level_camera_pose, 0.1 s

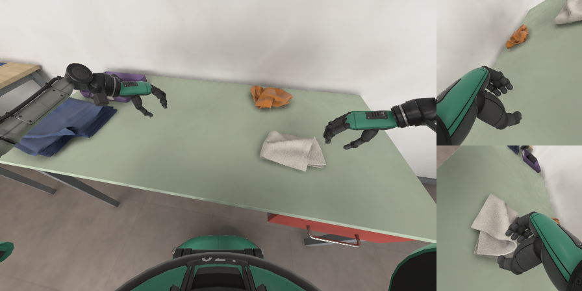R 398 380 298, -7 100 2, -90 -7 43, 42, tips 15 18 124, 21 75 125, 4 75 125, -12 76 122, -27 77 109. L -235 359 445, 21 97 14, -79 25 -56, 47, tips 15 -16 124, 21 -78 126, 4 -78 125, -12 -79 121, -28 -80 109. Base. Head 0 46. Camera 1288, 0 80 60, 100 0 0
R600595325493600502410493543042t500500500i500500500m500500500r500500500l500500500 L441590361521597514421525444047t500500500i500500500m500500500r500500500l500500500 B500500500 E500500

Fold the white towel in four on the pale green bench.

R595594325498600500412498548042m500501500 Li500499500
